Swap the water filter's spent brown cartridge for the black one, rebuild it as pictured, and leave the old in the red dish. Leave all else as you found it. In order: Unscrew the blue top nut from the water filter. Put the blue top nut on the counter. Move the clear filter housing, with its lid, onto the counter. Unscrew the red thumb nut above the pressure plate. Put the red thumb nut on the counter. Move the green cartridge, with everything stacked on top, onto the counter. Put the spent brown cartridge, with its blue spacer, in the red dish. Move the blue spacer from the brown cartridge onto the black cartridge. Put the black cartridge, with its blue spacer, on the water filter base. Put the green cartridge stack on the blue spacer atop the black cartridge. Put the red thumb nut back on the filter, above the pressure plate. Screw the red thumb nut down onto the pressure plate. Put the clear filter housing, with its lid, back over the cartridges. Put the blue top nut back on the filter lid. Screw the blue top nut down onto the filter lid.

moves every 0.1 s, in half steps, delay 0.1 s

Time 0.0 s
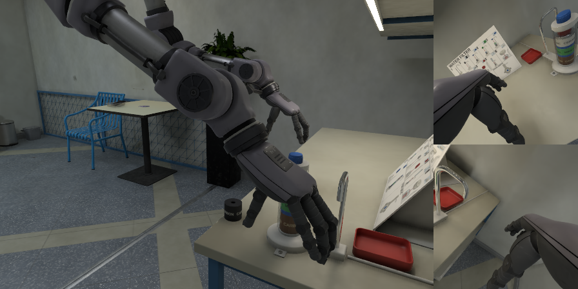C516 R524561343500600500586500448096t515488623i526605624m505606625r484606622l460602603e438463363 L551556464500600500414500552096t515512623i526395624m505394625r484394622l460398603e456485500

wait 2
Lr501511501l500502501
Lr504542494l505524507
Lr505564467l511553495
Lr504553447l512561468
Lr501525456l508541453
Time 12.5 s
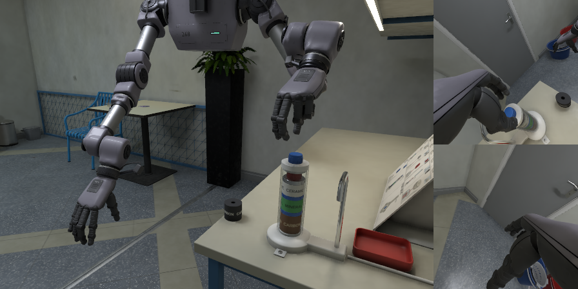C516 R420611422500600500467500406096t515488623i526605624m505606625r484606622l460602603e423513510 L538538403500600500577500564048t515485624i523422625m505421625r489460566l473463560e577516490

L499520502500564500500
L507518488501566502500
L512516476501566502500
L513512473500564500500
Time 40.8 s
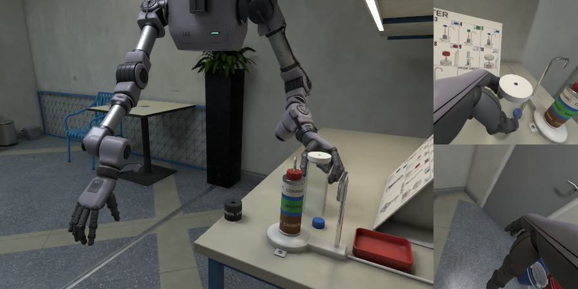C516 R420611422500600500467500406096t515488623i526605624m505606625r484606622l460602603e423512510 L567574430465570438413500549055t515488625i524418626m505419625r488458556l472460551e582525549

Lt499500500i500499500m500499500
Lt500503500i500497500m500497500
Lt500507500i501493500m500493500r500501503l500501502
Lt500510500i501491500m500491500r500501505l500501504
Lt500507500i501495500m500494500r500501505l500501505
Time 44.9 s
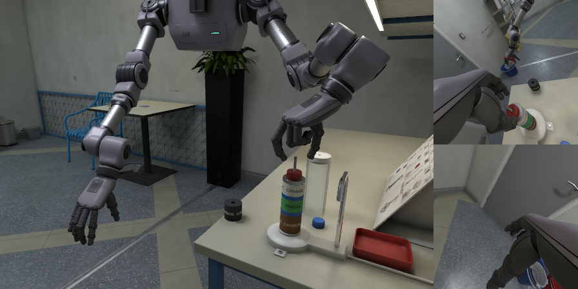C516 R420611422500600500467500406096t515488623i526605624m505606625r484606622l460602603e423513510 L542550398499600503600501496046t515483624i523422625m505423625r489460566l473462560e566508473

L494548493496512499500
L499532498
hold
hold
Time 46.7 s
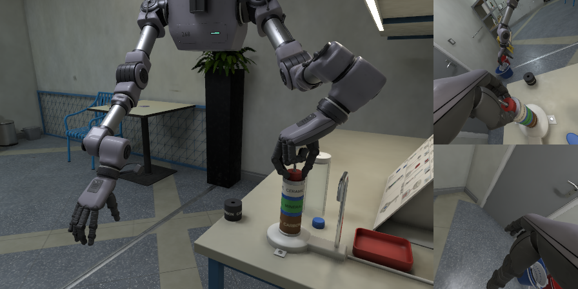C516 R420611422500600500467500406096t515488623i526605624m505606625r484606622l460602603e423513510 L542558396500600501600500494022t515472624i522434625m505436624r489460562l473462556e562509473

L499500502498396501500r500500497l500500498
L498500501498388501500
L498500501498388501500r500499497l500499498
L498500501499390502500
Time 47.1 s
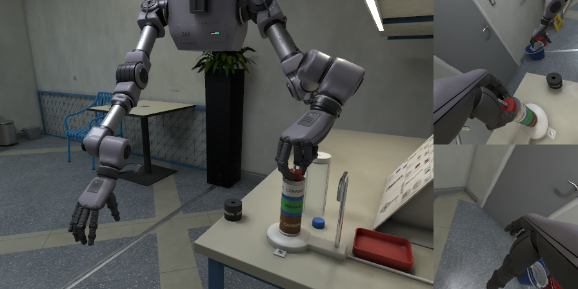C516 R420611422500600500467500406096t515488623i526605624m505606625r484606622l460602603e422512510 L542558397501600501582499557022t513472624i522434625m505436624r489460559l473462554e569518488

L498500501498390501500
L496500501500390500500t506468487r500499499l500499498
L496500499500388500500
L498500499499388498500
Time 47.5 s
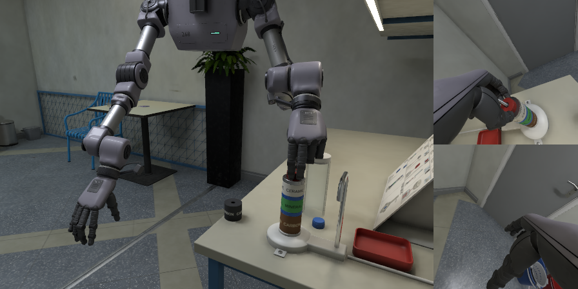C516 R420611422500600500467500406096t515488623i526605624m505606625r484606622l460602603e423513510 L542558397499600500503500600022t513472624i522434625m505436624r488458556l472461552e553529499

L498500499499390498500
L496500499499394498500
L496500499499430498500t507468487r500499500l500499499
hold
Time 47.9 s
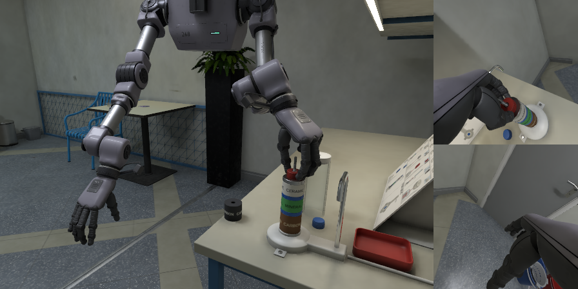C516 R420611422500600500467500406096t515488623i526605624m505606625r484606622l460602603e423513510 L542558397500600500432500573022t513472624i522434625m505436624r488458556l472460551e536528494

hold
L498500499
Lt506474491i499514496m500512496
Lt502490498i500506499m500505499
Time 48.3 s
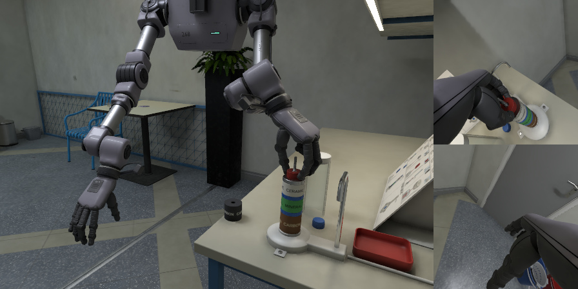C516 R420611422500600500467500406096t515488623i526605624m505606625r484606622l460602603e423513510 L542558397501600500428501570022t514472624i522434625m505436624r488457556l472460550e535528493

Lt500501500i500499500m500499500
hold
hold
Lt500500499i500499500m500499500
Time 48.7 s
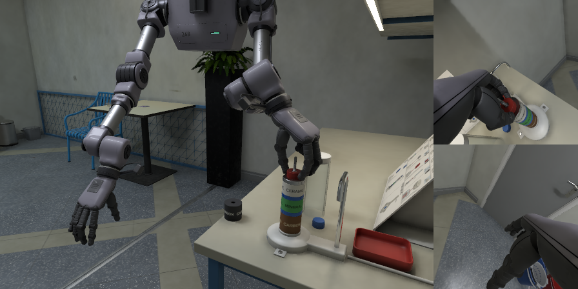C516 R420611422500600500467500406096t515488623i526605624m505606625r484606622l460602603e423513510 L541558397500600500428501570026t513474624i522432625m505434625r488457556l472460550e535528493

Lt500502500i500498500m500498500
Lt501507500i501493500m500493500r500501502l500501502
Lt501510500i501490500m500488500r500501505l501502505
Lt501511500i501488500m500484500r500501505l501502506
Lt501511500i501488500r500501505l501502506
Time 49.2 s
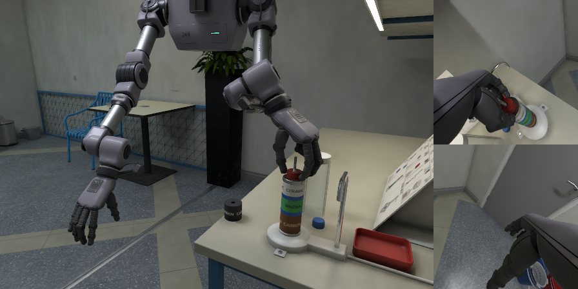C516 R419611422500600500467500406096t515488623i526605624m505606625r484606622l460602603e422513510 L541558397500600500428500570042t514481624i523424625m505425625r488458559l473461553e535528493

Li501492500r500501505l500501504
Li500497500r500501504l500500503
Lr500501503
Ll500500501
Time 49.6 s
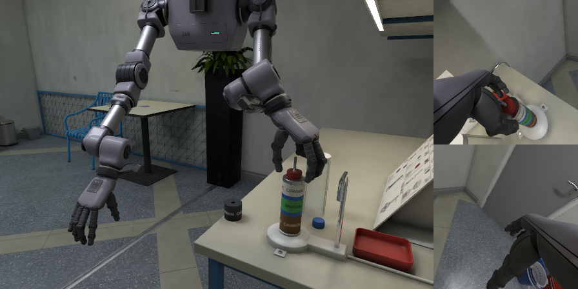C516 R420611422500600500467500406096t515488623i526605624m505606625r484606622l460602603e423513510 L541558397500600500428500570060t515490624i524415625m505416625r489460565l473462559e535528493

hold
L500500500500502500500
L500500500500532500500
L500500500501568502500
L502500501500586500500
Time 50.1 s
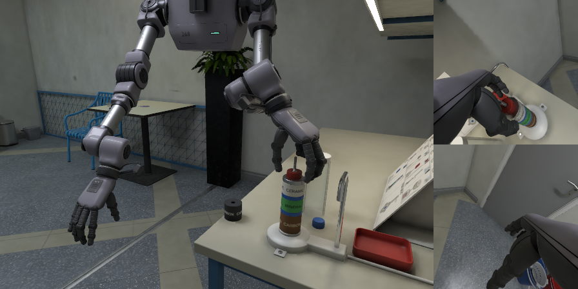C516 R419610422500600500467500406096t515488623i526605624m505606625r484606622l460602603e423513510 L541558397500600500440500580060t515491624i524415625m505416625r489460566l473462559e540529496

L502500499500592500500
L500498500501590502500
L500498500501590502500
L500498500499590502500
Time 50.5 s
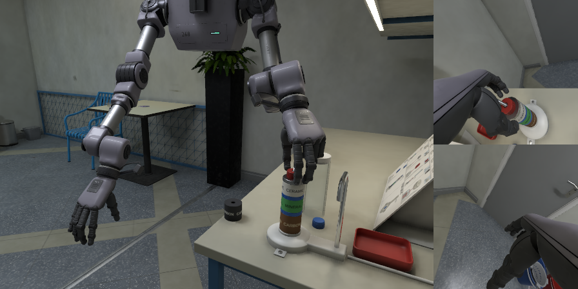C516 R419611422500600500467500406096t515488623i526605624m505606625r484606622l460602603e423513510 L541558397501600501504499600060t515491624i524415625m505416625r489460566l473462559e557528498

L501498496499586502500
L503496472499556502500
L500494448
L481496468501504502500
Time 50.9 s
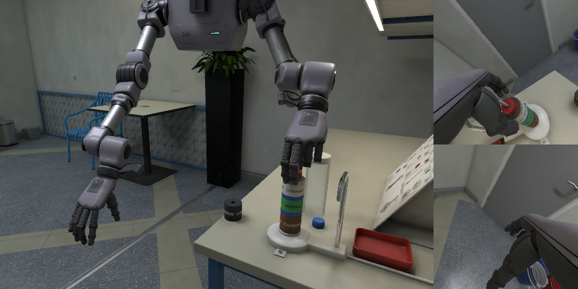C516 R420611422500600500467500406096t515488623i526605624m505606625r484606622l460602603e423513510 L542558395501600500550500587060t515491624i524415625m505416625r489460566l473462559e565524494

L460498505
L449500504t502495501m500500501
L445500480t505493501
L466496453t505489501
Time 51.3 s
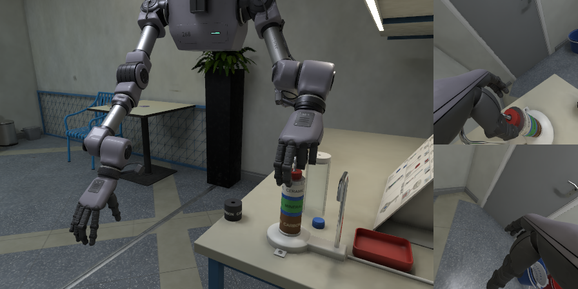C516 R420611423500600500467500406096t515488623i526605624m505606625r484606622l460602603e423513510 L535558391501600501552499586071t514501624i524415625m505415625r489460566l473462559e556523488

L500494442t501484501
L537496461t498488500
L554500491t498497500
L542502523t498503500
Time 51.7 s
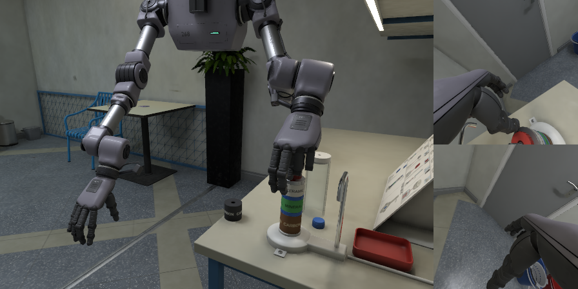C516 R420610422500600500467500406096t515488623i526605624m505606625r484606622l460602603e423513510 L536557382500600500551500586055t517486625i524415625m505416626r489460566l473462559e556519482

L525502545t499505500
L493502548
L466504541t502506500
L447502513t504505500
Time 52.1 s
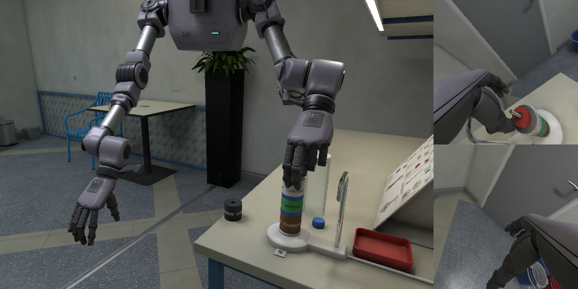C516 R420611422500600500467500406096t515488623i526605624m505606625r484606622l460602603e423512510 L540557390501600500552500586060t510491624i524415625m505416626r489460566l473462559e561523490

L445500480t507498500
L469498455t507491500
L500496442t502487500
L534496459t498489500
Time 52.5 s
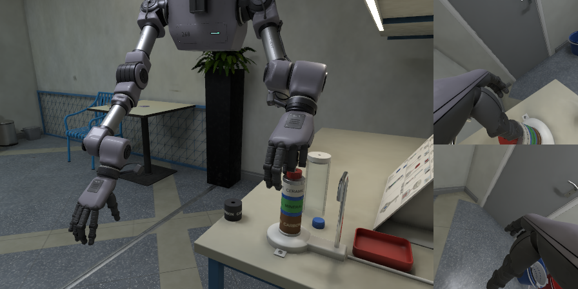C516 R419611423500600500467500406096t515488623i526605624m505606625r484606622l460602603e423513510 L532558388500600501551500586068t519498624i524415625m505416626r489460566l473462559e554522486

L554498487t496495500
L543500521t497500500
L525500543t498502500
L510502535t499504500
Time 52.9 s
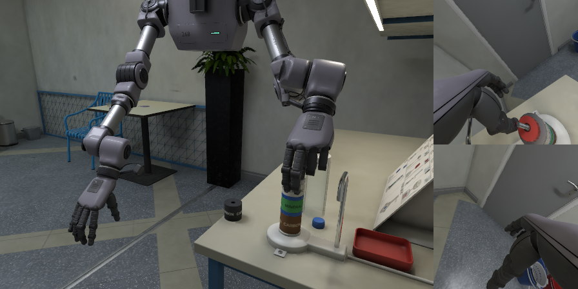C516 R420611422500600500467500406096t515488623i526605624m505606625r484606622l460602603e423513510 L540557384500600500551500586056t516487624i524415625m505416626r489460566l473462559e559519484

L503504518t501506501
L497502503t502506501
hold
L494500502t503503500
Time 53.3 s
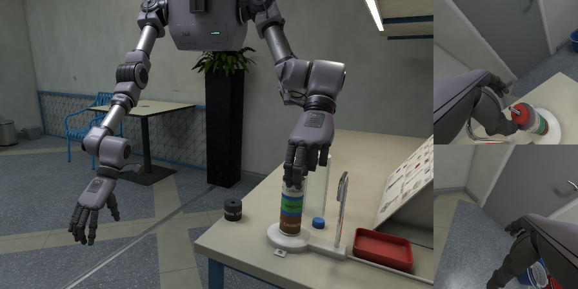C516 R420611422500600500467500406096t515488623i526605624m505606625r484606622l460602603e423513510 L542558389500600500552500586061t513492624i524415625m505416626r489460566l473462559e563521488

L479500514t503501500
L461500524
L450500508t504497500
L448500479t505493501
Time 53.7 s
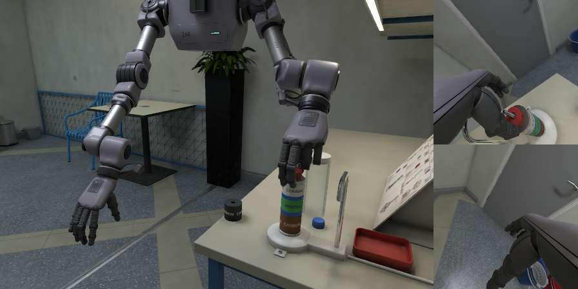C516 R420611422500600500467500406096t515488623i526605624m505606625r484606622l460602603e423513510 L537558392500600500552500586068t513499624i524416625m505416626r489460566l473462559e559524490

L470498454t504490501
L503496443t500488501
L537496461t498490500
L553498489t497496500
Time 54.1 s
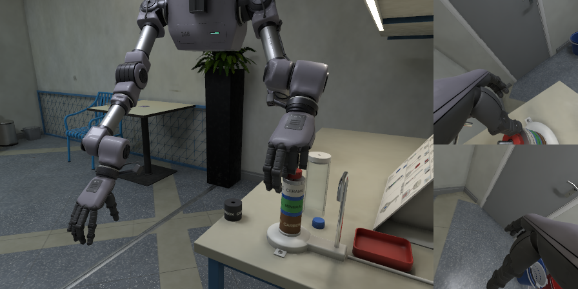C516 R419610422500600500467500406096t515488623i526605624m505606625r484606622l460602603e422513510 L533558383500600500551500586059t518490625i524415625m505416626r489460566l473462559e554519482

L544502523t498501499
L523502543t498503500
L493502548t499504500
L464502541t502507500
